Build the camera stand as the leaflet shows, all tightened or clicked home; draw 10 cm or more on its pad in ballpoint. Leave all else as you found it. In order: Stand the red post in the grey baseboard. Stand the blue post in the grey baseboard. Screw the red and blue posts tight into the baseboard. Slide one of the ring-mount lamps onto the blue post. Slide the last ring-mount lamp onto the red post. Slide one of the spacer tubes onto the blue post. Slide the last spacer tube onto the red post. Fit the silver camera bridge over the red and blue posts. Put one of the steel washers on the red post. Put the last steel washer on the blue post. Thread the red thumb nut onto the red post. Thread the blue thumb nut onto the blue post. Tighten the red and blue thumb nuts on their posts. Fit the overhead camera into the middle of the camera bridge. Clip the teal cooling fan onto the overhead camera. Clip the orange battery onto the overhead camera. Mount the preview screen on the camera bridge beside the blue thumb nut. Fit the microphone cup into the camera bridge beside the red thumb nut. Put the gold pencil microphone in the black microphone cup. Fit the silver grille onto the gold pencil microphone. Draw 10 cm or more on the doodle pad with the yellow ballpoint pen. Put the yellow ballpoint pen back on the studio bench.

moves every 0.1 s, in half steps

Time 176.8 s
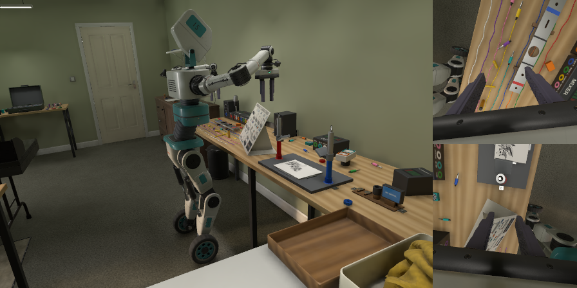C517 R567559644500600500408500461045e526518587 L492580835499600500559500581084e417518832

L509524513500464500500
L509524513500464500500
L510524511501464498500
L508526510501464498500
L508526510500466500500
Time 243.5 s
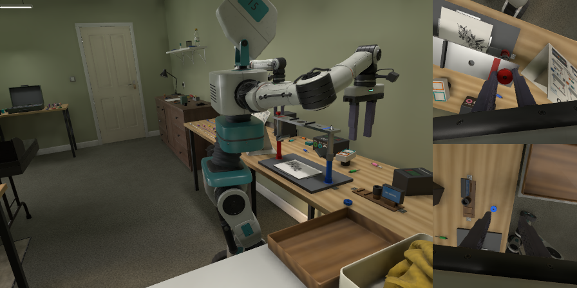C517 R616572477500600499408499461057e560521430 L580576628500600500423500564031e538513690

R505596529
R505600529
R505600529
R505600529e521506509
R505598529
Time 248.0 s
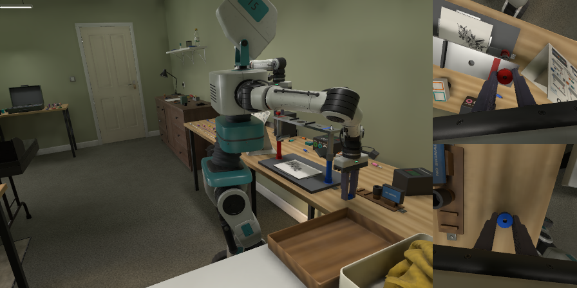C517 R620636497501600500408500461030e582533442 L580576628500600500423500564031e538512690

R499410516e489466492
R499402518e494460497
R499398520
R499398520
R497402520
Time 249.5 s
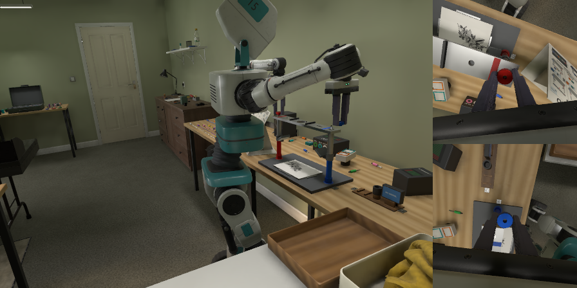C517 R619569523500600499408500461030e589505457 L580576628500600500423500564031e538513690

R494500590e535478570
R496508564502498500500
R499514534502492500500
R500512514502464500500
R501504504502432500500
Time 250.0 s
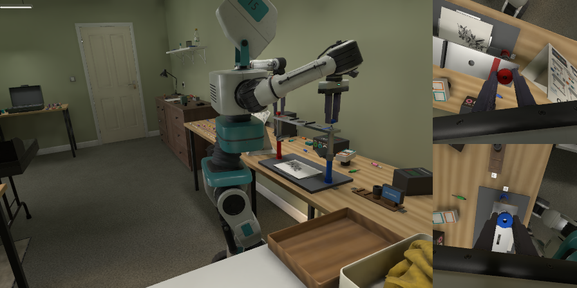C517 R618571541500600500413500450030e595503469 L580576628500600500423500564031e538512690

R500500500500418500500
R500500498500416500500e503510496
R500500498500414500500
R500500500500414500500
R500500500500414500500
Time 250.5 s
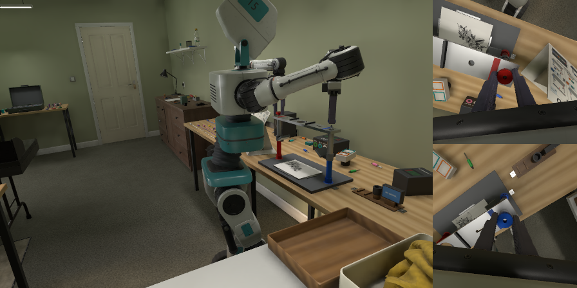C517 R618571541500600500476500403030e597507469 L580576628500600500423500564031e538512690

R500500500500420500500e502508498
R500500500500450500500
hold
hold
hold
R500502500
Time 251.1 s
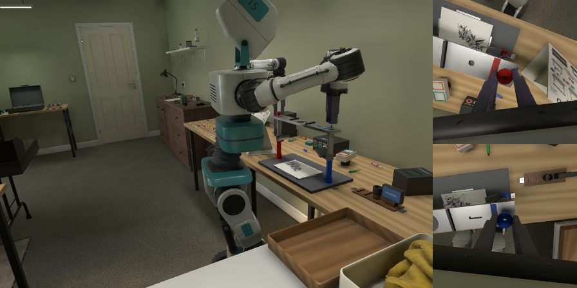C517 R618571541500600500514500401030e597508468 L580576628500600500423500564031e538512690

R500506500500500498500
R500510498
R500510498
R500510500
R500510500
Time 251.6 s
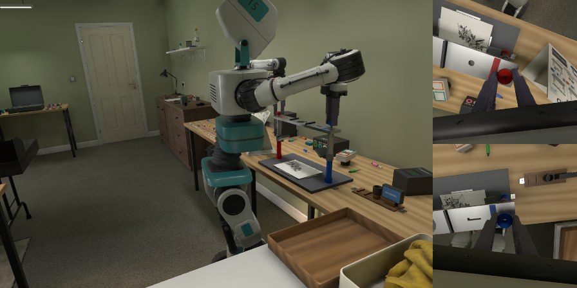C517 R618573540501600500514500401030e597509468 L580576628500600500423500564031e538512690

R500510500
R500510500
R500512500
R500512500
R500508500
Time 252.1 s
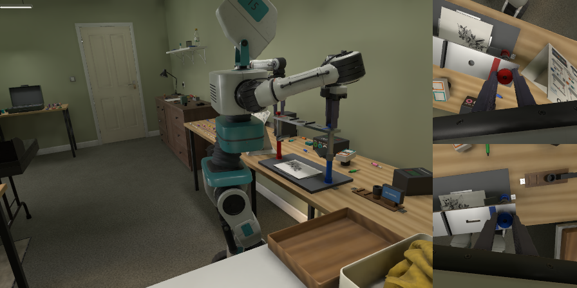C517 R618576541501600500514500401030e598510468 L580576628500600500423500564031e538512690

R500500498
hold
hold
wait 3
R500500498500542500500 L500500500500544500500
R500500498500586500500 L500500500500586500500
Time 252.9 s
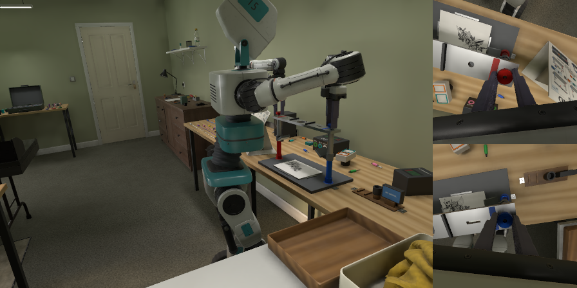C517 R618576541501600500502500400030e598510468 L580576628500600500432500573031e538513690

R500500498500602500500 L500500500500600500500
R501500496500604500500e494482501 L500500498500602500500e502504500
R501500496500606500500 L500500498500604500500
R501500496500606500500 L500500500500604500500
R501500496500604500500e495482503 L500500500500602500500
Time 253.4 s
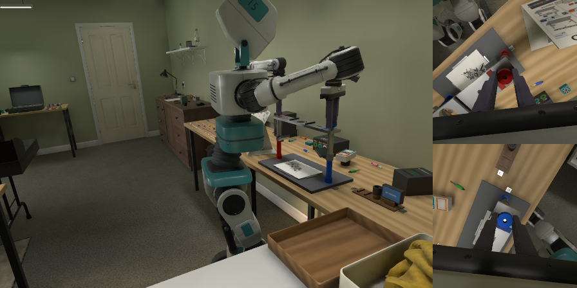C517 R618576541500600500419500442030e597507469 L580576628500600500522500598031e539515690

R499500496500604500500 L500500498500602500500
R499500496500604500500 L500500498500604500500
R499500496498604500500e493482503 L500500498500604500500e502504500
R499500496498604500500 L500500498500602500500
R499500496500604500500 L500500498500602500500
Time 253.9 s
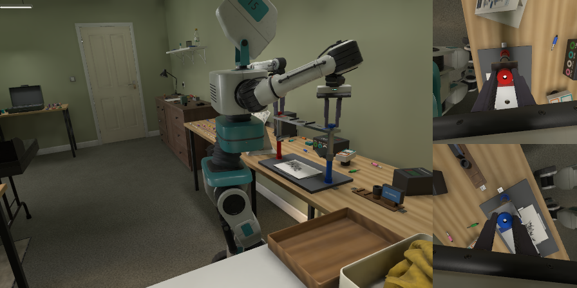C517 R618576541500600500403500525030e595502469 L580576628500600500589500546031e540517690

R499500496500604500500e491478505 L500500498500604500500
R499500496498604502500 L500500498500604500500
R497500495498604502500 L498500498500602500500e500502500
R496500497500604500500 L498500498500602500500
R496500497500604500500e489476506 L498500498500604500500
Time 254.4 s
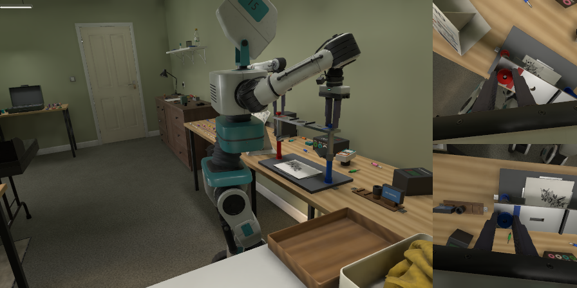C517 R618576541500600500475499597030e593497470 L580576628500600500583500444031e540519691

R496500497500604502500 L498500498500604500500
R496500497500604502500 L498500498500604500500
R496500497500604502500 L498500498500602500500
R498500498500604500500e486472510 L498500498500602500500e500504500
R498500498500604500500 L498500498500604500500
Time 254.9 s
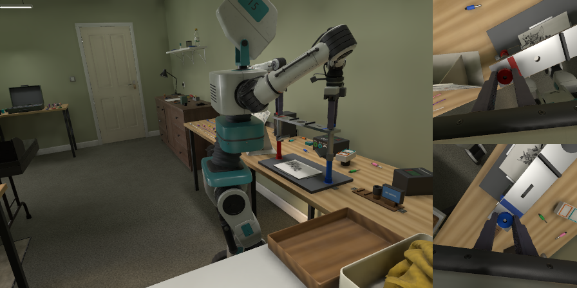C517 R618576541500600501566499575030e590491472 L580576628500600500501500400031e541521691

R498500498500604502500 L498500498500604500500
R498500498500598502500 L498500498500596500500
R498500500500562500500 L498500500500560500500
hold
hold
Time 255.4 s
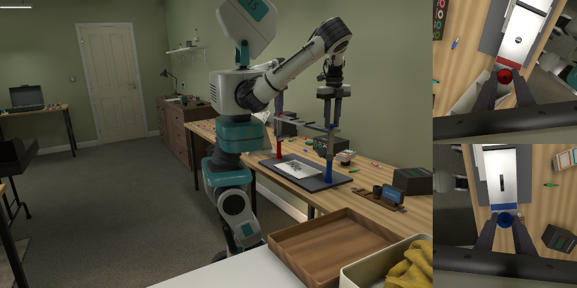C517 R618576541500600501598500518030e588486475 L580576628500600500439500421031e542523691

L498500500500500500500
hold
R498500498500500500510 L498500500500500500510
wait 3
R500500500 L500500500
Le498492500
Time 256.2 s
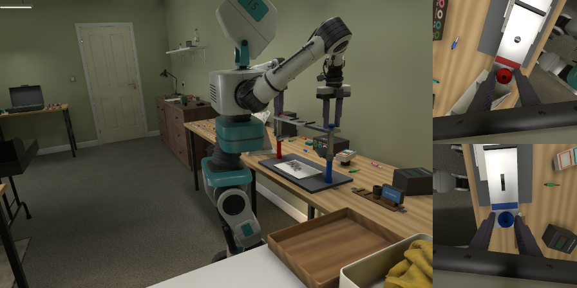C517 R618576540500600501598500518040e587486474 L580576628500600500439500421041e542523691

R502500502500494500500 L502500500500494500500
R500500500500458500500 L500500500500458500500
R498500500500420500500 L498500500500418500500
R500500500500402500500e511520492 L500500498500400500500
R500500500500398500500 L500500498500396500500
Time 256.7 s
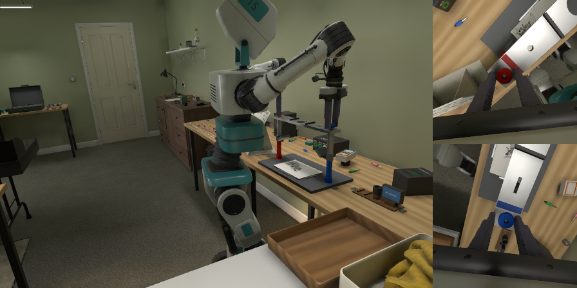C517 R618576540499600501583500556040e590490473 L580576628500600500476500403041e541522691

R500500500500398500500 L500500500500396500500e496490501
R500500500500400500500 L500500500500396500500
R500500500500400500500 L500500500500396500500
R500500500500398500500 L500500500500396500500
R500500500500398500500e507516495 L500500500500396498500e494488501
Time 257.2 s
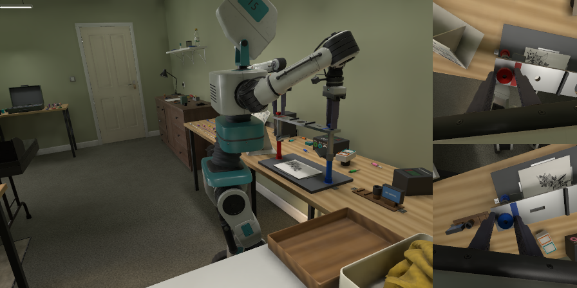C517 R618576540499600500492500600040e593497471 L580576628500600500575501433041e541520690

R500500500500400500500 L500500500500396498500
R500500500500400500500 L498500500500396500500
R500502500500398500500 L500500500498398500500
R500500500500398500500e505514495 L500500500498398500500e494490501
R500500500500400500500 L500500502500396500500
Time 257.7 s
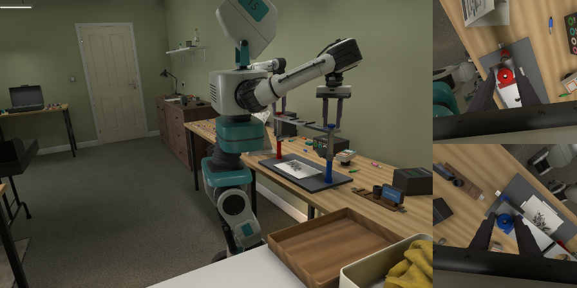C517 R618576540499600499419500559040e595501470 L580576628500600500599500515041e540518690

R500500500500400500500 L500500500500396500500
R500500500500398500500 L500500500500396500500
R500500500500398500500e505512497 L500500500500396500500e494490499
R500500500500400502500 L500500500500396500500
R500500500500400502500 L500500500500398500500
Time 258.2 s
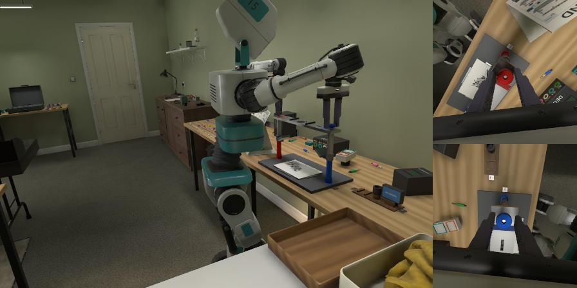C517 R618576540500600499409500459040e596506469 L580576628499600500533500594041e539515690

R502502500500398500500e503514494 L500500500500398500500
R500500500500398500500 L500500500500396500500
R500498500500400500500 L500500500500396498500e494488499
R500500500500400500500 L500500500500396500500
R500502500500398500500 L500500500500396500500
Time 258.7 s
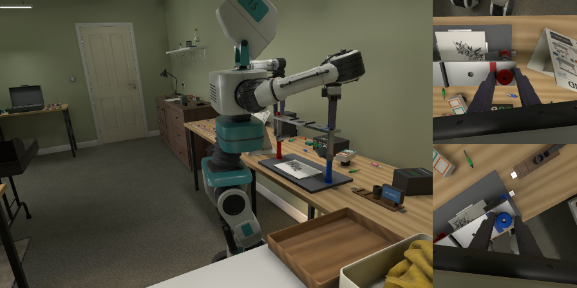C517 R618576540501600500481500402040e597510468 L580576628500600500440500580041e538513690

R500500500500398500500e502510498 L500500500500396500500
R500500500500400500500 L500500500500398500500
R500500500500400500500 L500500500500398500500e496486497
R500500500500406500500 L500500500500404500500
R500500500500440500500 L500500498500440500500
